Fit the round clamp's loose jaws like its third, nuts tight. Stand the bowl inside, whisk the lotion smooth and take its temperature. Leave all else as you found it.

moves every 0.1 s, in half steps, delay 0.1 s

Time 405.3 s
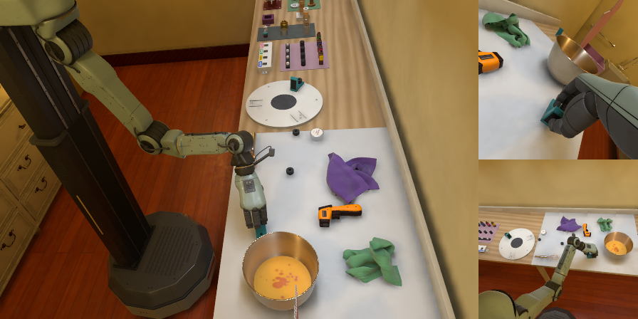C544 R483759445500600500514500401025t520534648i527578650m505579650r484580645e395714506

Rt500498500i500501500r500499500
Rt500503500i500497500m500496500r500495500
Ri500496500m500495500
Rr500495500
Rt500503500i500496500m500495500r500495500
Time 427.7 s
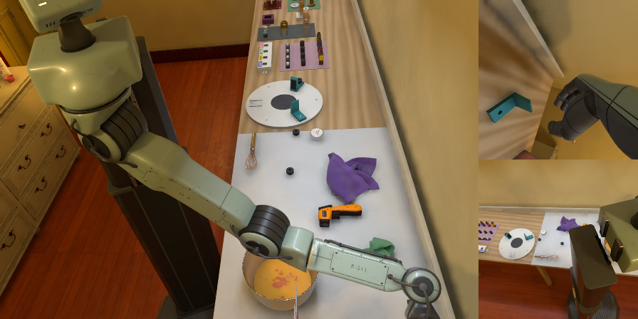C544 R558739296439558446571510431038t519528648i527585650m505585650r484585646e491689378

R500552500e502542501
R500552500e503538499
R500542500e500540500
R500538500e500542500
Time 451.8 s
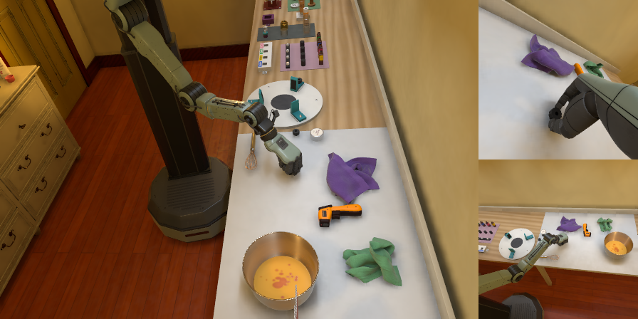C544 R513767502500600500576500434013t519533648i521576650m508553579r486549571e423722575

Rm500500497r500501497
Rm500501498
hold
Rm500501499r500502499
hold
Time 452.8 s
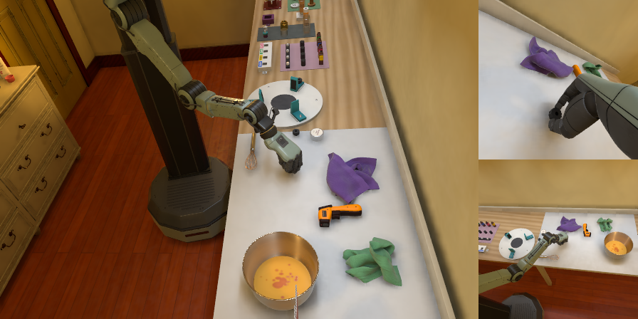C544 R513763502500600500576500434013t519533648i521576650m508554576r486552568e423716575

R500446500e501456498
R500448500e501456498
R498456499e501458498
R498460499e500458500
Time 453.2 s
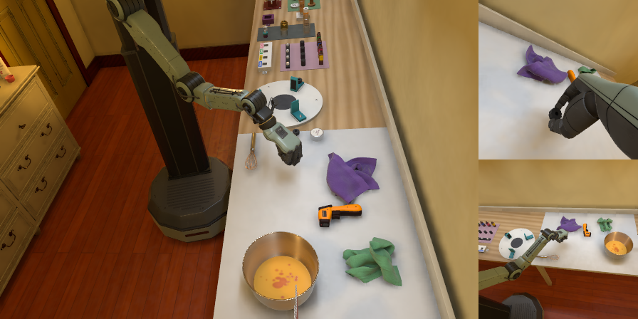C544 R513750502500600500576500434013t519533648i521576650m508554576r486552568e423707574

R500456500e501456498
R500454500e501456498
R500456500e500458500
R500460500e500458500
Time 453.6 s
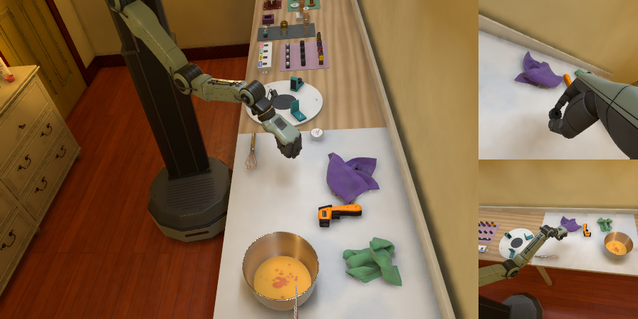C544 R513742502500600500576500434013t519533648i521576650m508554576r486552568e423697574

R500458500e500458500
R500458500e500458500
R500460500e500458500
R500460500e500458500
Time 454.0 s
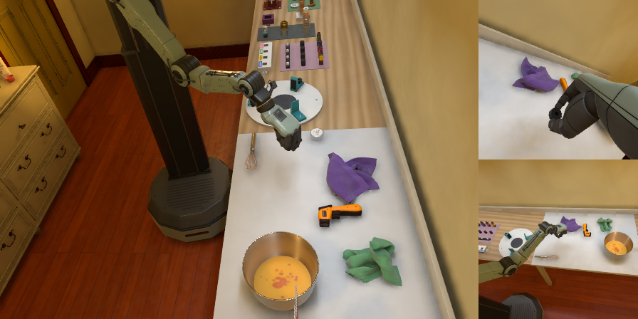C544 R513733502500600500576500434013t519533648i521576650m508554576r486552568e423688574

R499460502e500458500
R499458502e500458500
R500456500e500458500
R500462500e501458498
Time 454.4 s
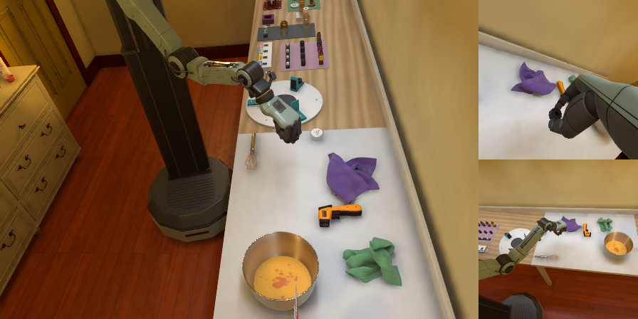C544 R513724502500600500576500434013t519533648i521576650m508554576r486552568e423679575

R500472500e500460500
R500484500e500476500
hold
hold
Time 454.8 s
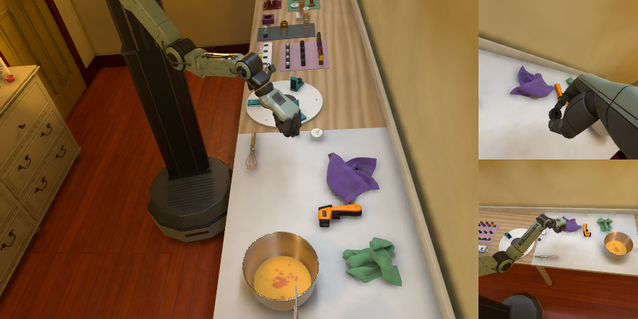C544 R513718502500600500576500434013t519533648i521576650m508554576r486552567e423673575

hold
Rt502510498i501492498
hold
R496500509
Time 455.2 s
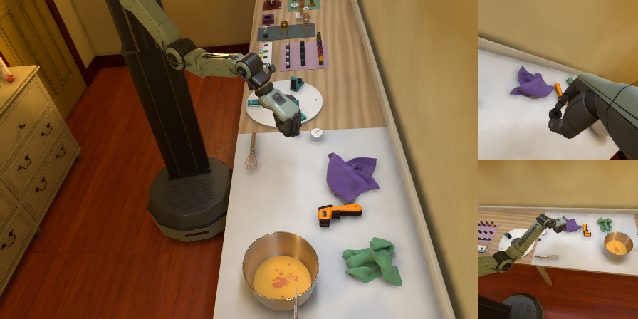C544 R513718502500600500576500434013t520533648i521576650m508554576r486552568e423673575

R488508532500502500500
R482518562500504500500
R473528593500506500500
R466532614502506501500
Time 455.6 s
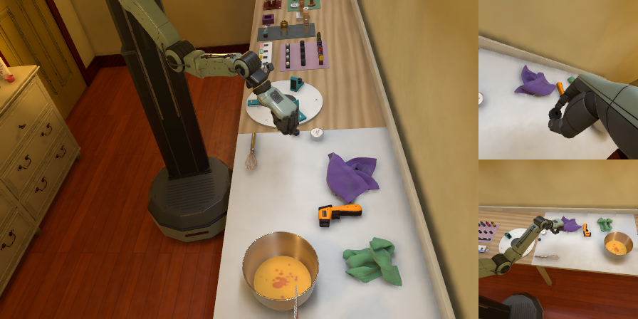C544 R510721512500600499574499433013t520533648i521577650m508554576r486552568e417682584

R462534621502506501500
R463536619500508500500
R463536619501508503500
R465534620501506503500
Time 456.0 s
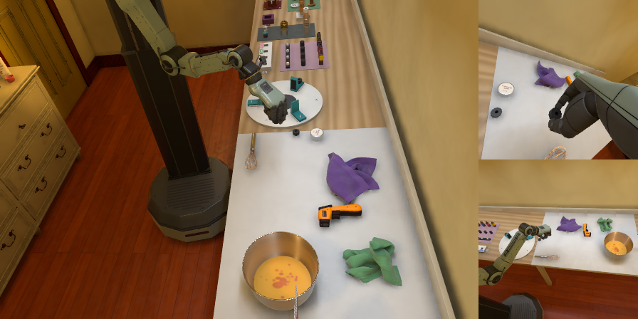C544 R502729538501600499570499429013t520533648i521577650m508554576r486552568e404694601

R464534622502506501500
R464534622502508501500
R464532622502508501500
R464530622502506501500
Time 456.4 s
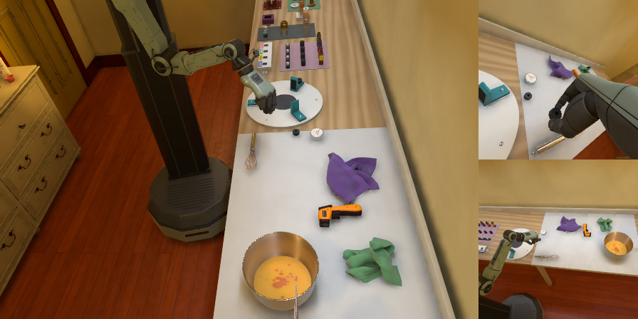C544 R494736565501600499566499425013t520533648i521577650m508554576r486552568e390700615

R464528622502506501500
R464528624502506501500
R464528624501506503500
R464528622503508503500
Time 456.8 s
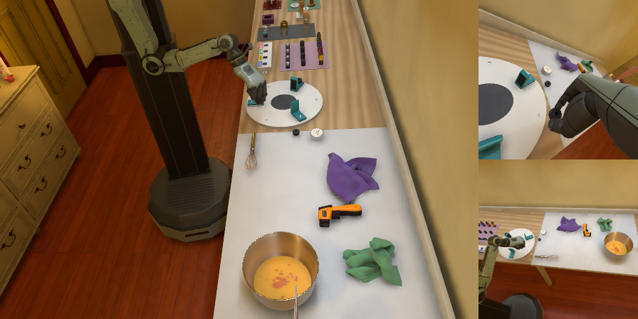C544 R485742592501600499562499422013t520533648i521577650m508554576r486552568e378702621

R467530616504508502500
R472534599
R483544560502502501500
R493546525
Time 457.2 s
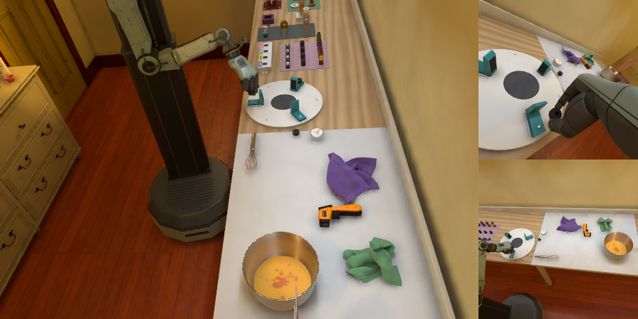C544 R478749614501600499559499419013t520533648i521577650m508554576r486552568e372702622

R499530508
hold
R500500500
hold
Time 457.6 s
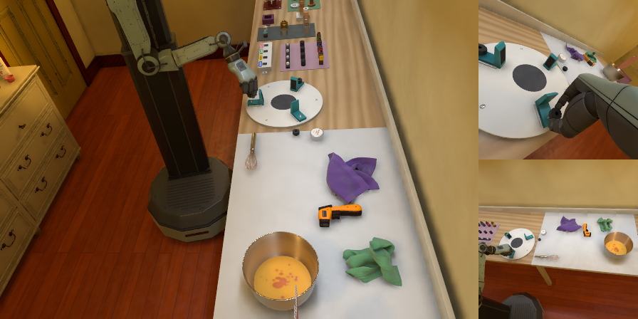C544 R478754616500600500558500419013t520533648i521577650m508554576r486552568e372702622

hold
hold
hold
R501508498
R502514496
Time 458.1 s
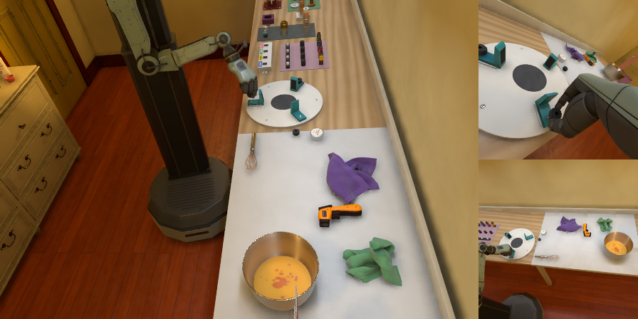C544 R478754616500600500558500419013t520533648i521577650m508554576r486552568e372702622

R500514496
R501512498
R500512500
R500510500
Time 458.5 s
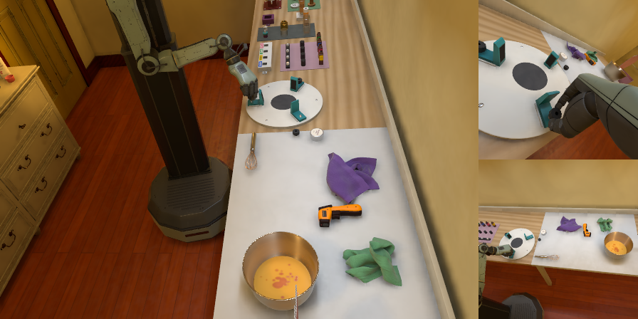C544 R478758615500600500558500419013t520533648i521577650m508554576r486552568e372702622

R500510500
R500508500
R500504500
R500502500
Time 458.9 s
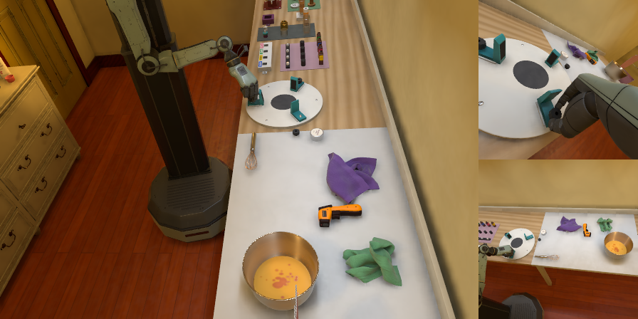C544 R478759615500600500558500419013t520533648i521577650m508554576r486552568e372702622

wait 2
Rt501505499i501495499m500500501r500500501
Rt500496500i500504500m500500503r500499502
Rt498495500i502505500r500499503
Rt492498500i508502500m500500503r500499503
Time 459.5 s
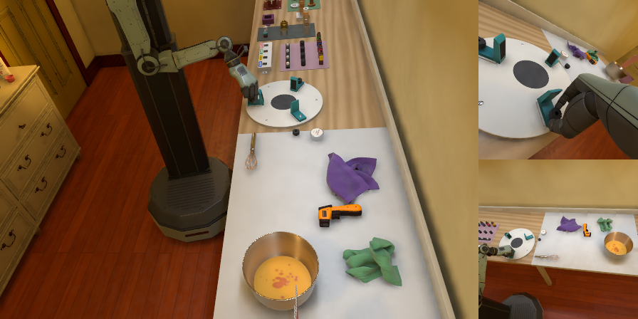C544 R478760615500600500558500419017t520530648i521580650m508554578r486551569e372702622

Rt485503500i514497500m500500503
Rt483508500i516492500r500500502
Rt488509500i510491500m500500502r500500502
Rt498510500i503491499
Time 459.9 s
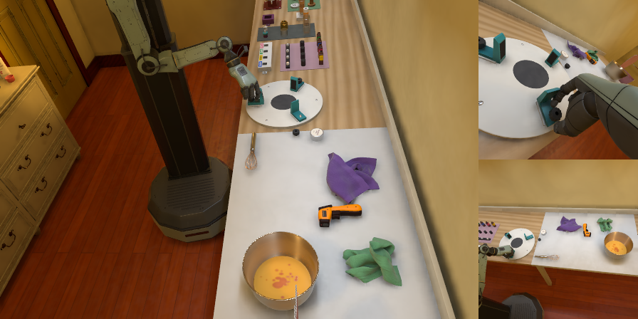C544 R478760615500600500558500419009t501535649i538573650m508554581r486551572e372702622

Rt506511500i497490498m500500502
Rt510512499i494488497r500500501
Rt509506500i494492498
Rt509505499
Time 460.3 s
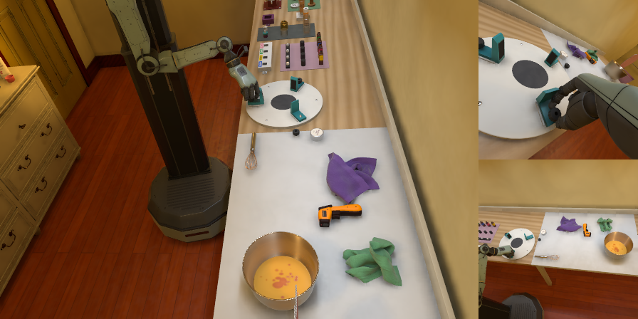C544 R478760615500600500558500419000t503542649i537570650m508554583r486551574e372702622

Rt511504499i494493496
Rt512504499i494493496r500500501
Rt512505498i492493496
Rt513507498i492492497m500500501
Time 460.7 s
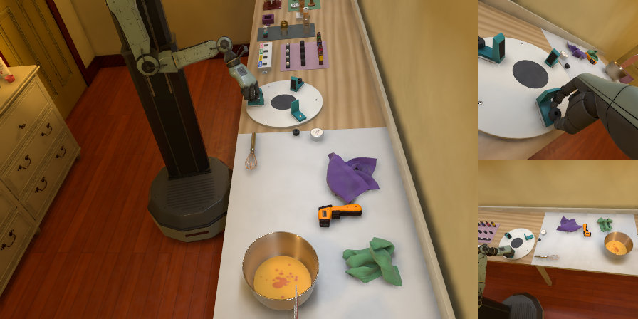C544 R478760615500600500558500419007t508537649i531573650m508554583r486551574e372702622

Rt513508498i493492497
Rt512510497i494490497
Rt511511497
Rt504498500i497501500
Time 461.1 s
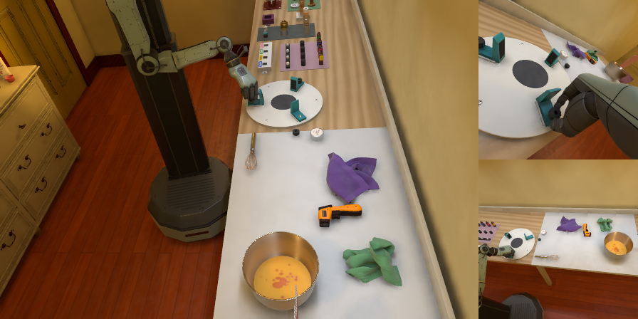C544 R478760615500600500558500419012t518534649i521576650m508554584r486551575e372702622

Rt502495500i500504500
Rt501495500i501505500
Rt495497500i505503500
Rt488502500i512499500
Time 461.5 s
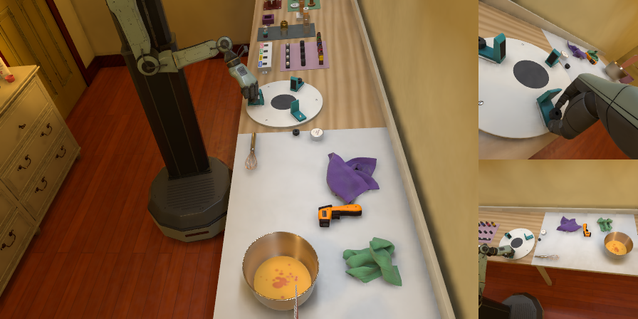C544 R478760616500600500558500419019t516529649i524581650m508554584r486551575e372702622

R498500499t483507500i516493500
Rt485509500i514491500
Rt494509499i506491499
Rt503511499i498491498
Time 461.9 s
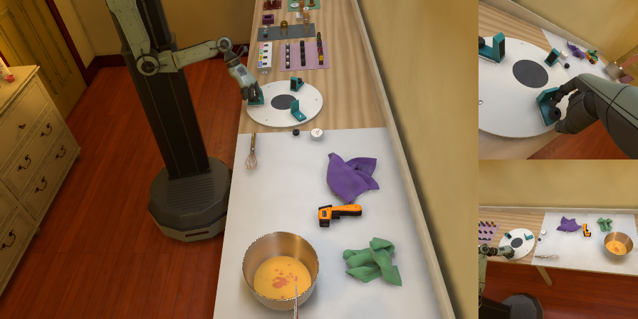C544 R478760615500600500558500419007t500537649i539572650m508554584r486551575e372702622

Rt509512499i494489497
Rt510507500i494490497
hold
Rt510504500i494492497
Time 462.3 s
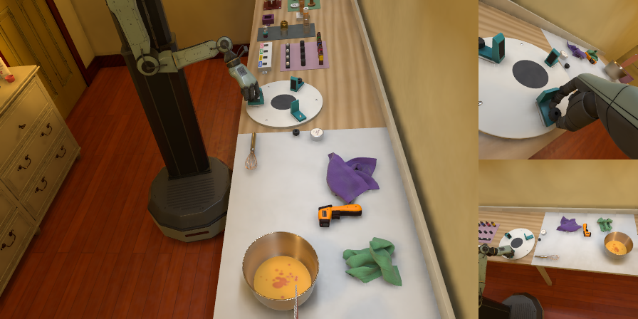C544 R478760615500600500558500419001t504542648i537570650m508554584r486551575e372702622

Rt511504499i493493497
Rt512504498i492493496
Rt513506498i493492496
Rt513507498i493491497
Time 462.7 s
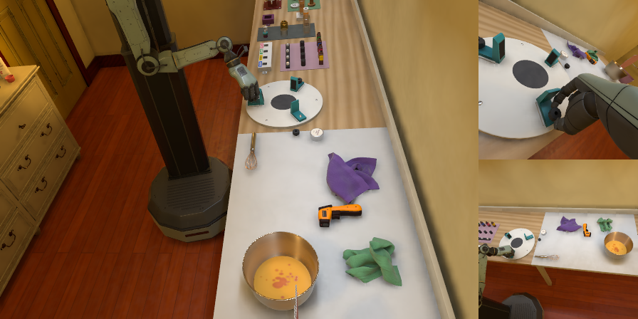C544 R478760615500600500558500419008t510536648i529574650m508554584r486551575e372702622

Rt513509498i494491497
Rt511510497i495490497
Rt505499500i496500500
Rt503496500i499503500
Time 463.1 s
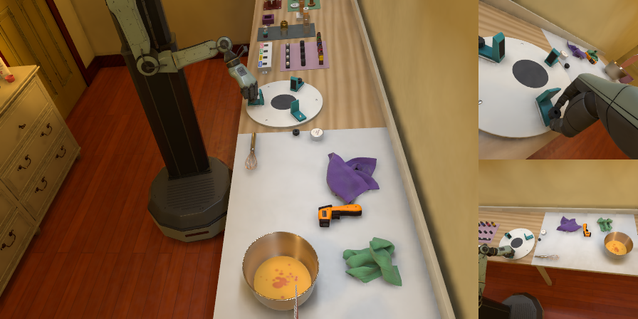C544 R478760615500600500558500419013t518533649i521577650m508554584r486551575e372702622

Rt502495500i500505500
Rt498496500i503503500
Rt490500500i509500500
Rt484505500i515495500
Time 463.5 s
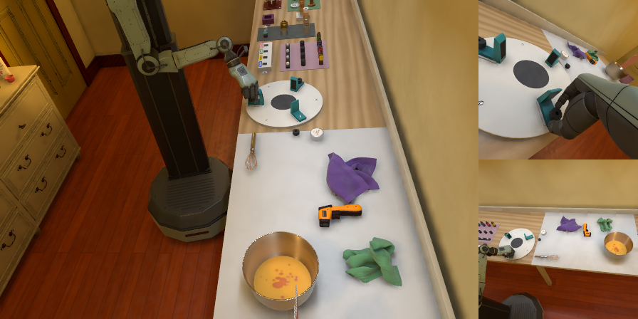C544 R478760616500600500558500419019t516529649i525580650m508554584r486551575e372702622

Rt483509500i515492500
Rt490509499i509491499
Rt500510499i501491498
Rt508511499i496490497
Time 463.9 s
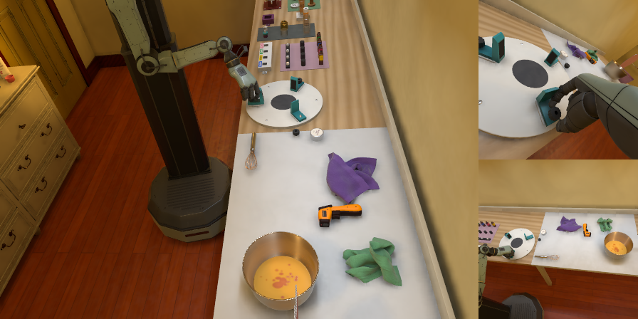C544 R478760615500600500558500418002t502541648i538571650m508554584r486551575e372702622

Rt510511499i494488497
Rt509505500i494491498
Rt509504500i494492497
Rt511504500i494493497
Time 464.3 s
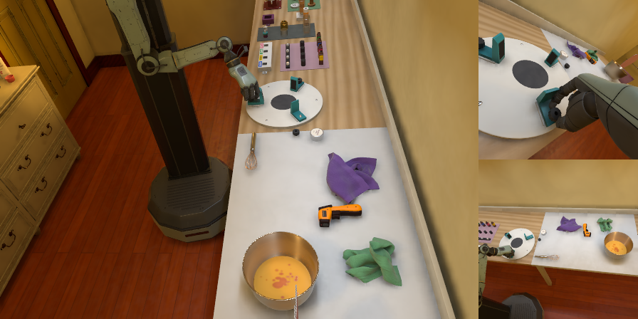C544 R478760615500600500558500419002t504541648i536571651m508554584r486551575e372702622

Rt512504499i493493496
Rt513505498i493492496
Rt513506498i492492497
Rt513508498i493491497
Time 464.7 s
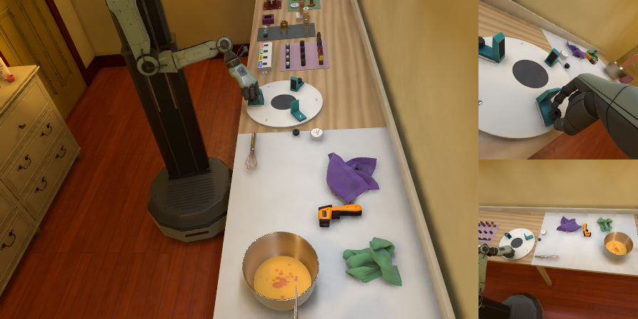C544 R478760615500600500558500419010t511535648i527575650m508554584r486551575e372702622

Rt512509498i494490497
Rt511511497
Rt505498500i498502500
Rt503495500i500505500
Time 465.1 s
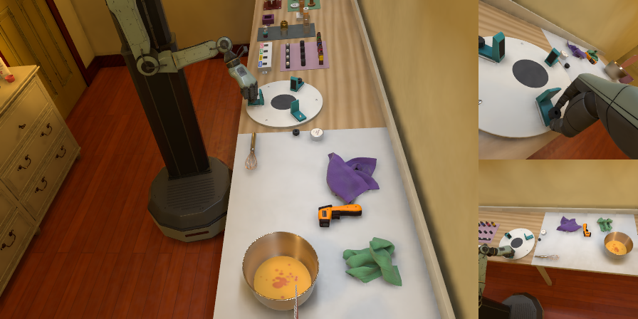C544 R478760615500600500558500419013t518533649i521577650m508554584r486551575e372702622

Rt501495500i501505500
Rt494498500i506502500
R500502500t487503500i513497500
Rt483508500i516493500
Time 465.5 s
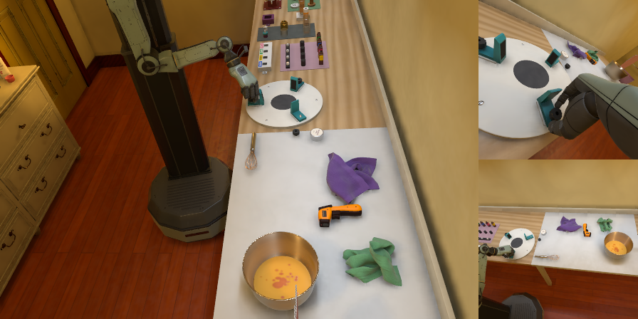C544 R478760616500600500558500419018t513530649i528580650m508554584r486551575e372702622

Rt487510499i512491499
Rt495509499i504491499
Rt505510499i498490498
Rt509511499i494488497
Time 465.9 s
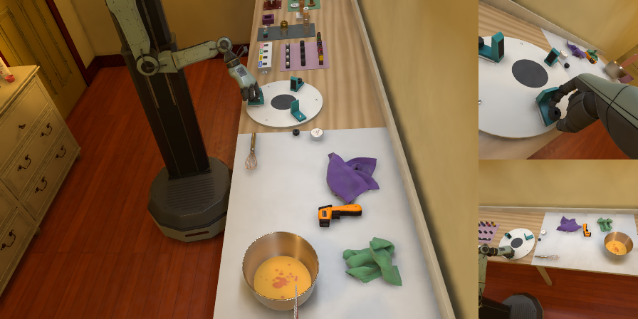C544 R478760615500600500558500418002t502541648i538571650m508554584r486551575e372702622

Rt509506500i494491497
Rt509505500
Rt510504500i494492497
Rt512504500i494493497
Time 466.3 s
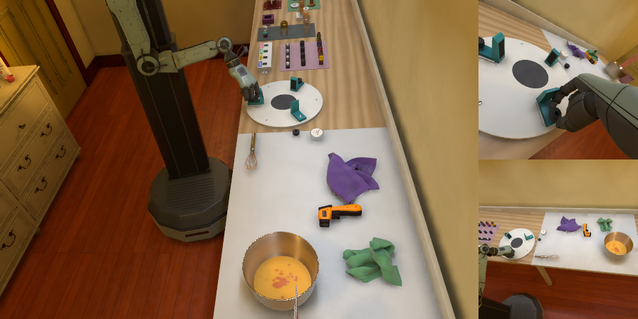C544 R478760615500600500558500419002t504541648i535571650m508554584r486551575e372702622

Rt513504499i493493497
Rt514505498i492492496
Rt515506498i493491497
Rt514508498i494490497
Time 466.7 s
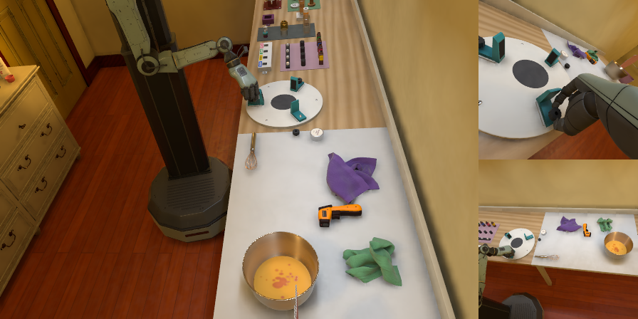C544 R478760615500600500558500419010t511535648i526575650m508554584r486551575e372702622

Ri496490497
Rt506498500i496501500
Rt504496500i499504500
Rt503495500i500505500
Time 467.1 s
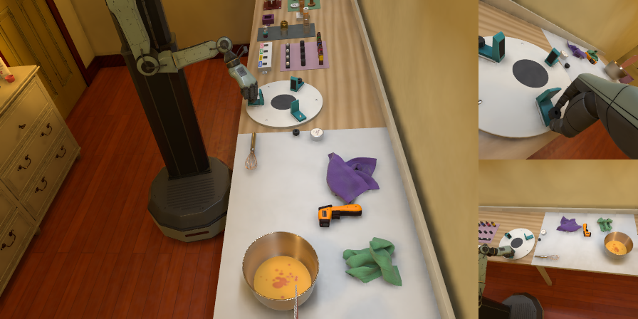C544 R478760615500600500558500419015t519531649i521578651m508554584r486551575e372702622

Rt497497499i504503499
Rt489501500i510499500
Rt483506500i515494500
Rt484509500i515491500
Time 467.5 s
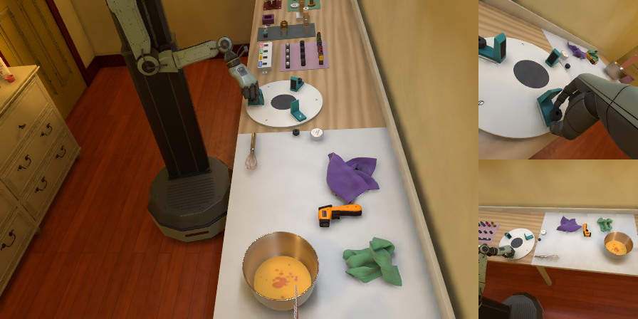C544 R478760615500600500558500419016t509531649i531579650m508554584r486551575e372702622

Rt492509499i508491499
Rt502510500i500491499
Rt508511499i495489497
Rt509511499i493488497
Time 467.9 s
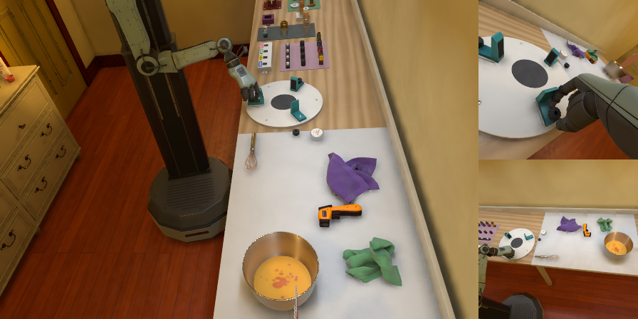C544 R478760615500600500558500418001t503542648i537570650m508554584r486551575e372702622

Rt509505500i494492497
Rt510504500
Rt511504500i494493497
Rt512504499i493493497
